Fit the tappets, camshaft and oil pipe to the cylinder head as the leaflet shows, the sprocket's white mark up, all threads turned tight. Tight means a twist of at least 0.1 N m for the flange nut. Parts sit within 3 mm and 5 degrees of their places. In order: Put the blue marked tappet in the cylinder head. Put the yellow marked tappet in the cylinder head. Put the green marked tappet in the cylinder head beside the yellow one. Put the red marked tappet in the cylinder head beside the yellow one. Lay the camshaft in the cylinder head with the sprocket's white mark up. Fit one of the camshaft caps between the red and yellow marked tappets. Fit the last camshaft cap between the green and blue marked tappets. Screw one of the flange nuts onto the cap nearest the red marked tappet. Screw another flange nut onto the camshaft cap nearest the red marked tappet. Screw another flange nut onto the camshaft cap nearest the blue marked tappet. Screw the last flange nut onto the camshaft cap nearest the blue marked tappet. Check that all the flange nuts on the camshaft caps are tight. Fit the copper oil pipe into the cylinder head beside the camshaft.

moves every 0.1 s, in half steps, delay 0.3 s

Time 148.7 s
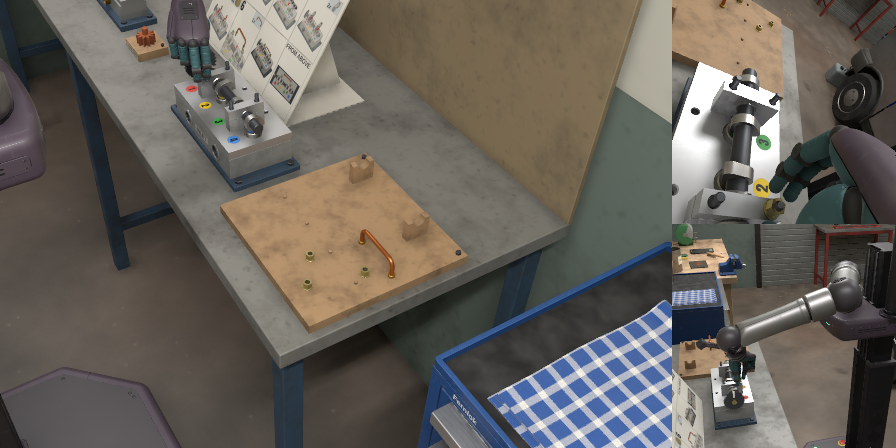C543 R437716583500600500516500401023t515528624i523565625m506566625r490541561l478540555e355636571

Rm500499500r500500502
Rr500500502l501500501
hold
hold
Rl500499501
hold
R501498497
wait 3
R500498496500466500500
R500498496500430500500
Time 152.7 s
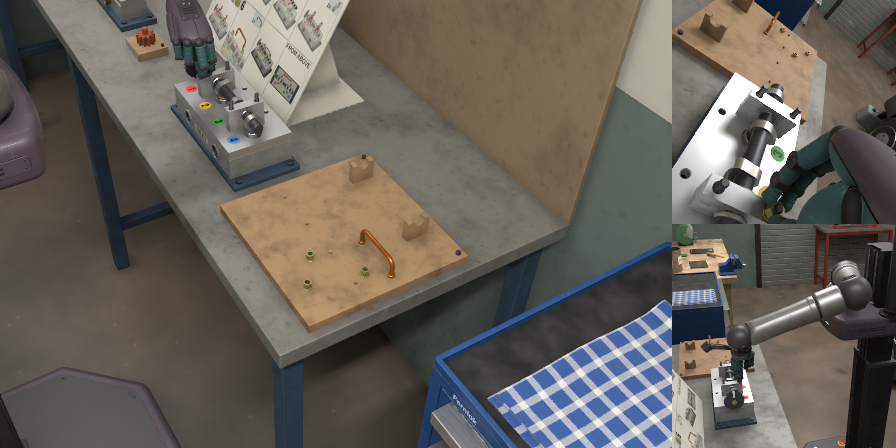C543 R437715583500600499541499409004t511535624i525553625m508555626r490540558l479540553e348634570

R501500497500546500500t502519493i497490496m501489494r499501499l500501499
R499500494500544500500t502515495i498491496m501500500
R499500494500532500500t501504499i499497499m499504503r500500501
Rt501498500i500501500m499506503r501499500l500499501
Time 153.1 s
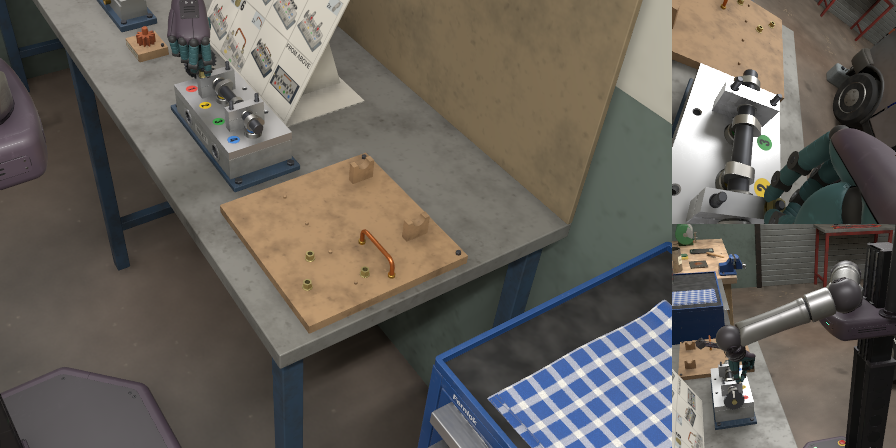C543 R437716584500600500513500401000t516538623i524555626m504542620r490542556l478541551e355636572

Rt501496500i499503500m498508503
Rt501494500i500504500m498510503
R499500494500502500500t499491500i499509499m497521505r500500503l501499504
Rt499496501i499508499m499525506r500499504l501499503
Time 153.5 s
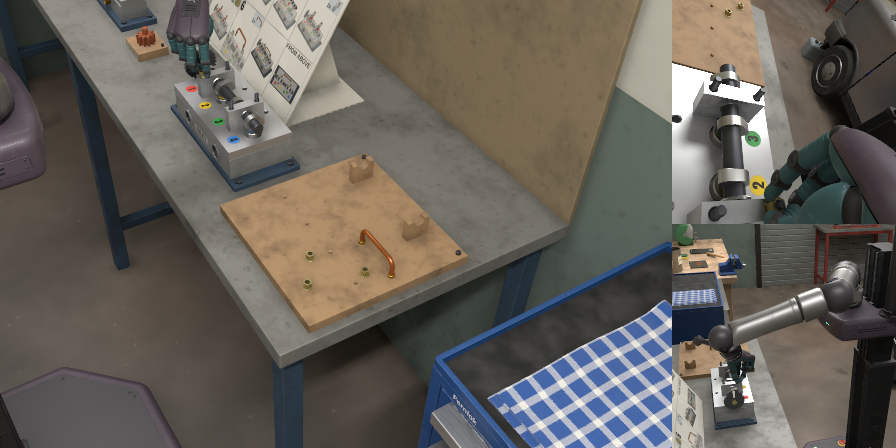C543 R437715584501600500497500400000t516536624i525556626m504542620r490542556l478541551e360636572

Ri499504500m503518503r499499507l501499506
Rm503504501
Ri500498500m503497500r500500504
Rr500500502l500500502
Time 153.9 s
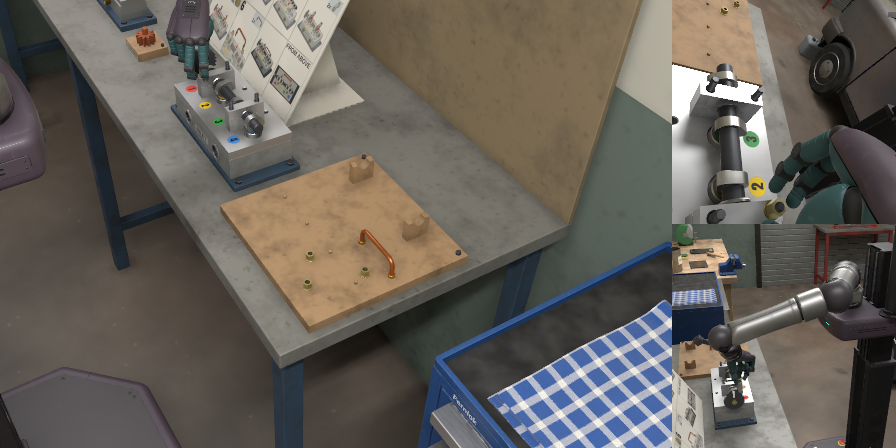C543 R437716583500600500495500400022t516528624i524566625m502565625r491540560l479539555e361636572

Rr500500502
hold
hold
R500500496501458502500
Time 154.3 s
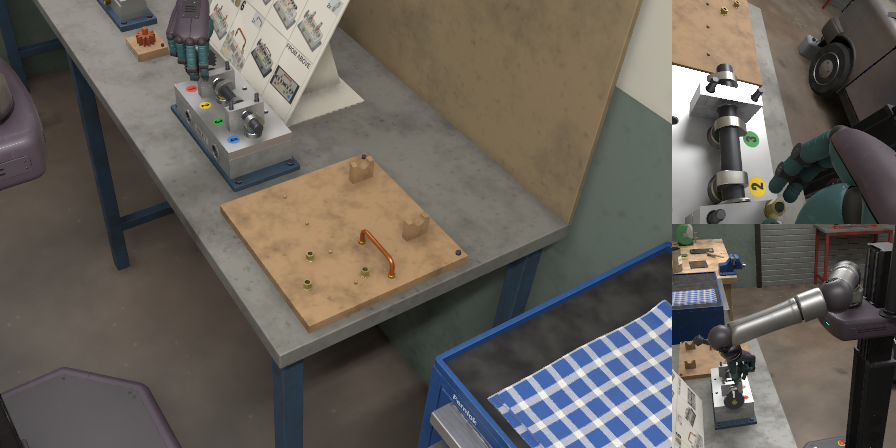C543 R437716583500600500495500400020t515529625i523564625m506565625r490540565l479539560e361636572

R500500496501416502500e420492488
R498498496500378500500
R496496497499362498500
R498496496499356498500
R498498496499362498500
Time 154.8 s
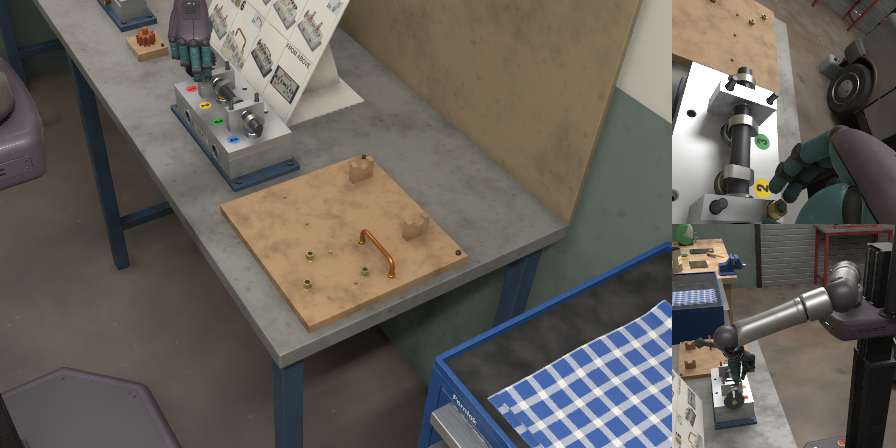C543 R437716583500600500510500401020t515529625i523564625m506565625r490540566l479539560e357635572

R498498496499396498500
R498496496
hold
R499498498499490498500t500506500i500496500m500495500
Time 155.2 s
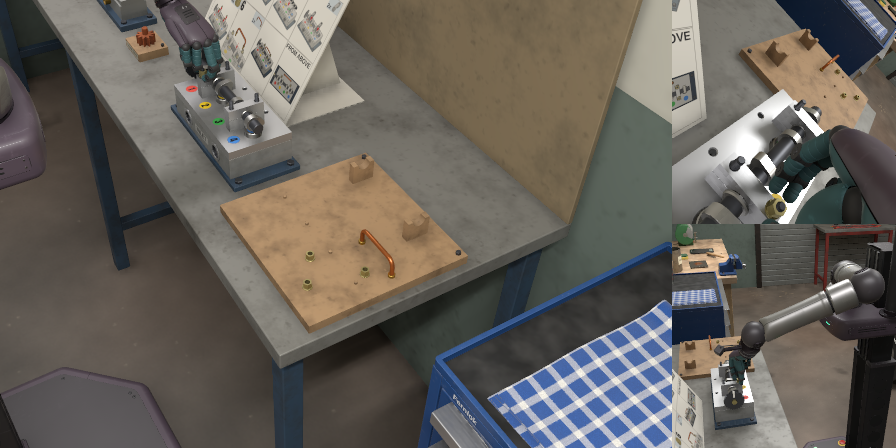C543 R437716583499600501579501439020t515529625i523564625m506565625r490540566l479539560e341629567

hold
Rt500506500i500501500m500495500
Rm500495500
Rt500500499m500495500
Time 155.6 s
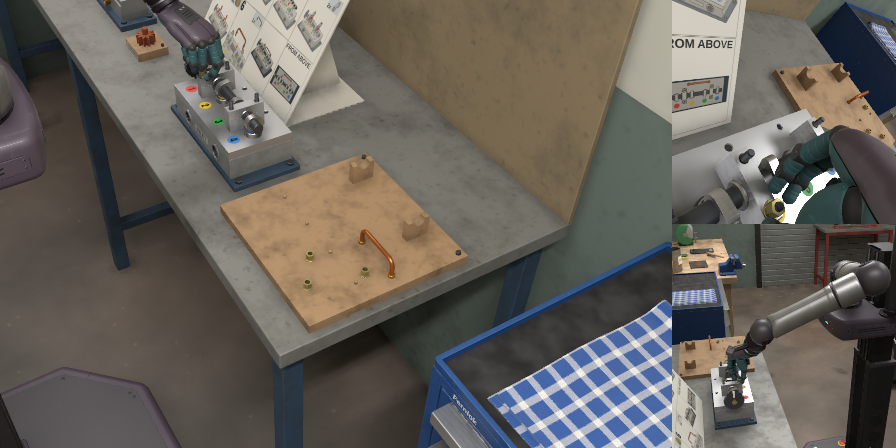C543 R437716583500600500589500454016t515532625i524564626m506562626r490540566l479539560e337624564

Rm500494500
Rt500507498i500497499m500498498
Rt501518495i499493498m500494496r500500498l500501498
Rt502524491i499490497m499491494r500500497l501500497
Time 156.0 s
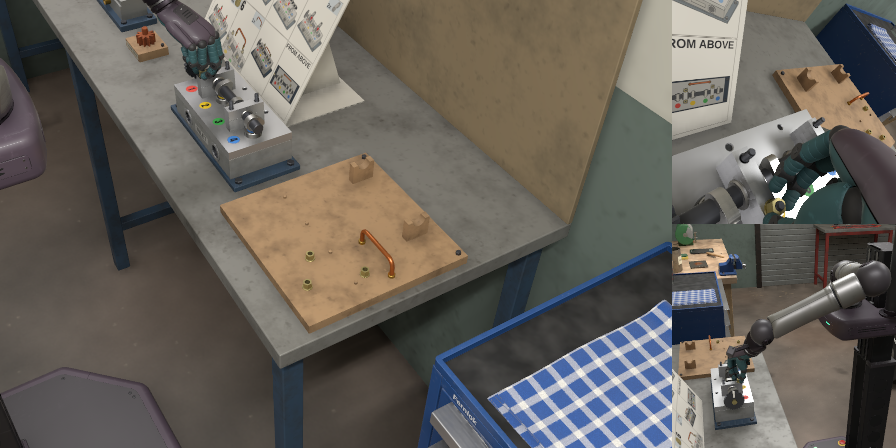C543 R437716583500600500589500455012t515534625i523565625m506557626r490540566l479539560e337624564

Rt502524491i499489497m499490495r500500497l501501497
R503498496502502499500t502524490i499493498m499487494r500500497l501501497
R503498496502518499500m500488494r500500497
R503498496502536499500r500500497l500500498e505534511
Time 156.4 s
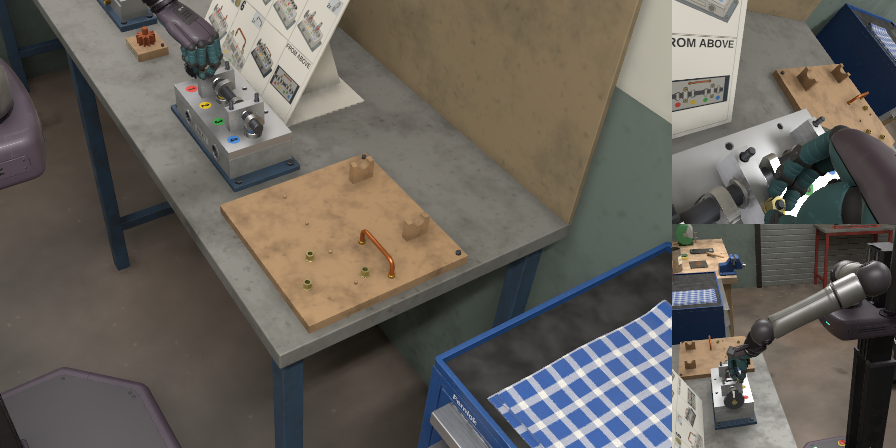C543 R436716583500600500589500455005t516538624i523560624m506557625r490540563l479539557e337624564

R503498496500552500500r500500497l500500498
R504498498500558500500
R504498498500560500500t503524490r500501498l500501498
R503498496500558500500
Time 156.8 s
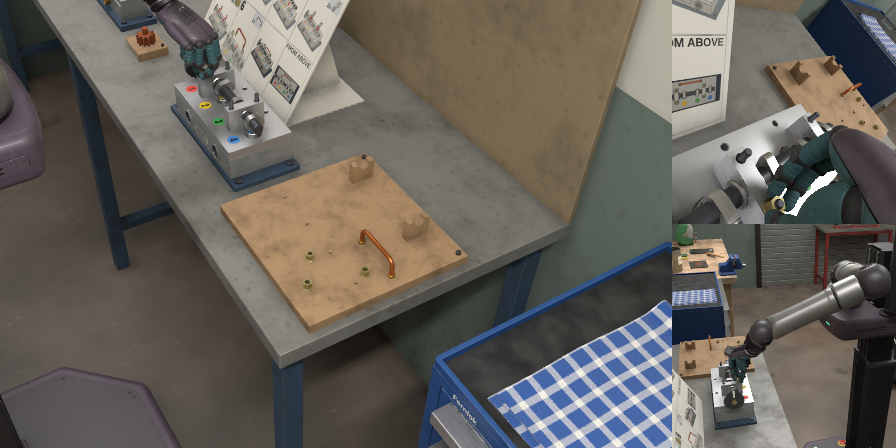C543 R436716583500600500584500446005t515538624i523559624m507557625r490540560l479540554e337626565

R503498496500554500500
R503498496502552499500t506524490m498486493r500501499l500501498
R503498496502550499500
R502498495503548501500
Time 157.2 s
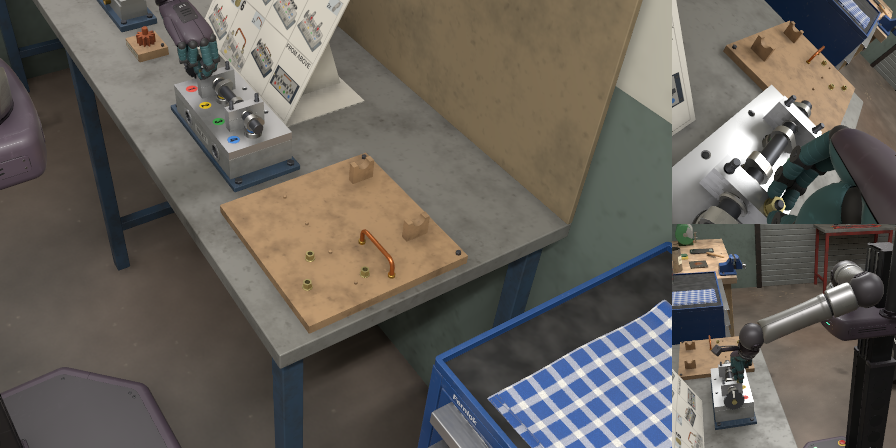C543 R437716583500600500564499423005t513538624i523558624m507557625r490541558l478541552e341631567

R502498495501548502500t507523490m500488494r499501499
R502498495501546502500t506518493i499495498m500491495e541516511
R504498494500534500500t501505498i500498499m500501500r500501500
Rt499497501i499500500m500509504r501499501
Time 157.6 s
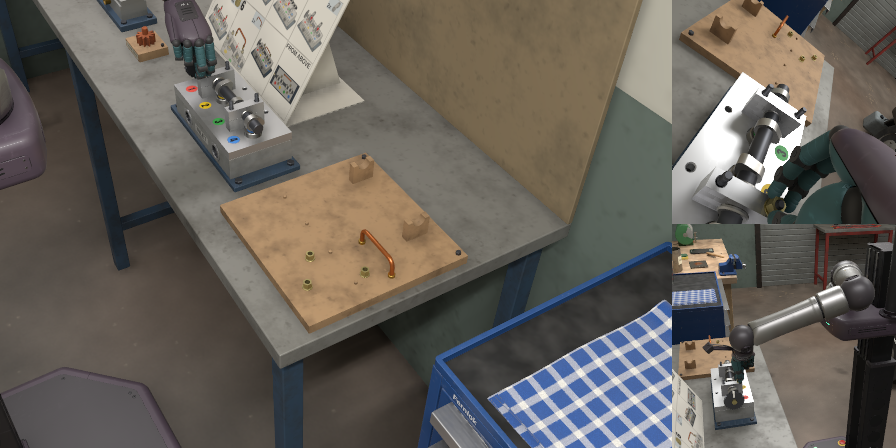C543 R437716583501600500543500410004t513538624i523559624m505555625r490542557l478542551e347634570

Rt500495500i500502500m500512504
R504498494t500494500i500504500m500512503
Rt502493500i501506501m500511502r500499502l501498502
Rt503494500i500502501m501506501r499499506l501498505
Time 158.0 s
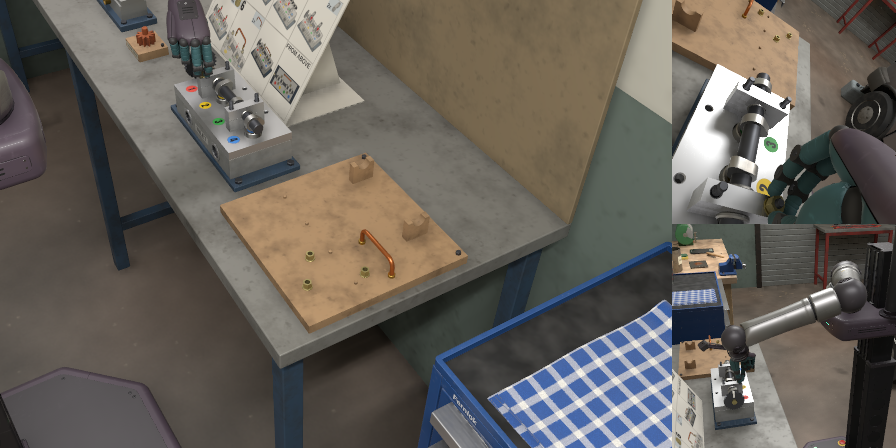C543 R437716583500600500527500404005t512536624i523560624m505553623r491542557l478542551e351636571

Rt503497500m501502500
Rt501500500i500499500
Rr500500502l500500503
Rr500500502
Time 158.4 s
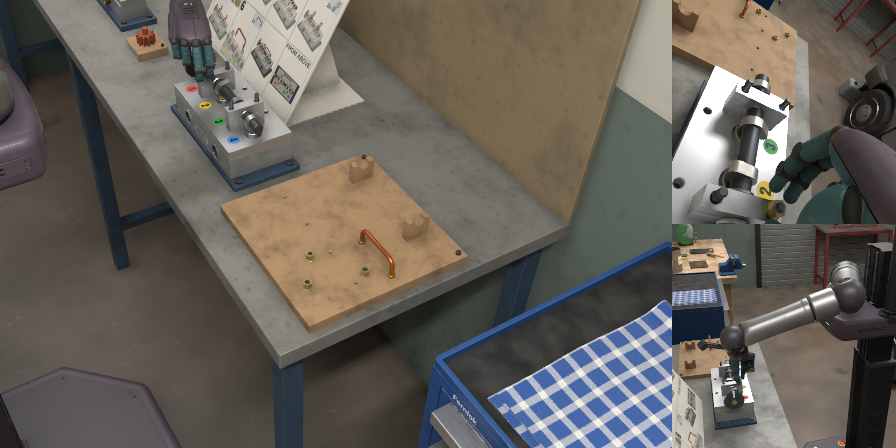C543 R437716583500600500526500403020t514529624i523565625m505565626r491540559l479540553e352636571

Rr500500502
Rr500500502l500500502
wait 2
R498498496500470500500l500499501
R498498496500440500500
R498498496500414500500
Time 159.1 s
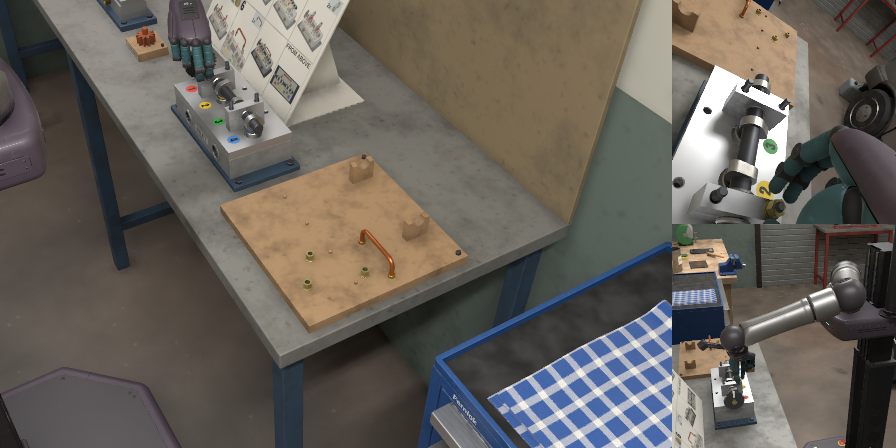C543 R437716583500600500526500403020t515529624i523564625m506564625r490540566l478540559e352636571

R498498496500408500500
R498498496499428498500
hold
hold
